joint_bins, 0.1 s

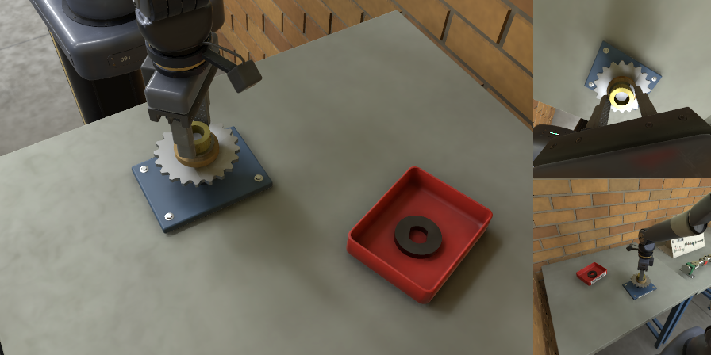R joints 7 30 94 0 56 -49, 474 -51 976, -1 0 -100, 66 -75 -1, 45. Torso joints 529. Camera 946 -237 1522, -52 32 -79, 54 84 -2

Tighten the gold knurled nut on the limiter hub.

128 128 128 129 128 85 104 128
